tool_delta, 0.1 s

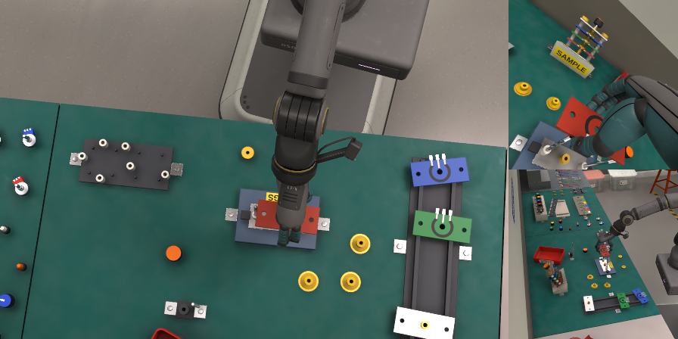R 56 1206 176, 11 99 -5, -28 -1 -96, 39, tips 12 12 104, 18 63 105, 3 65 105. Base. Camera 1344, -1 98 21, 100 1 0

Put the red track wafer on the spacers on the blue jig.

R486492503501499497485t500511498i500494499m500495499
